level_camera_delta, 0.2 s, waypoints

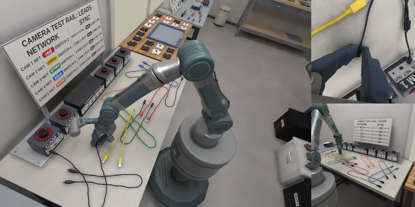R -160 818 422, -31 94 -14, -86 -34 -39, 16. Base. Camera 842, 13 74 66, 99 -17 0

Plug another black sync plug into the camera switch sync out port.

R498506499500500500500
